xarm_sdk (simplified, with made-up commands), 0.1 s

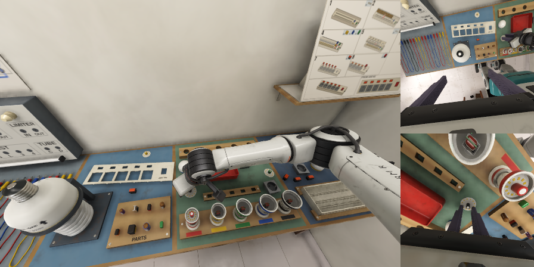R 406 10 28, 25 15 -96, -54 84 -1, 25. L 268 350 450, 0 0 -100, 0 -100 0, 128. Base. Head -6 43. Camera 152 -8 550, 73 -7 -68, -10 -99 0
right.set_servo_cartesian([405.8, 9.6, 27.7, -179.7, 17.1, -147.4])
right.set_gripper_position(166)
left.set_servo_cartesian([267.7, 350.0, 449.7, -180.0, 0.0, 0.1])
left.set_gripper_position(850)
base.move(0.0, 0.0, 0.0)
head.move(-5.8, 43.0)

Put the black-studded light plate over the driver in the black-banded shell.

right.set_servo_cartesian([406.2, 9.8, 25.2, -179.7, 17.2, -147.4])
left.set_servo_cartesian([267.5, 350.4, 449.8, -180.0, 0.0, 0.1])
base.move(-0.1, 0.0, 0.0)
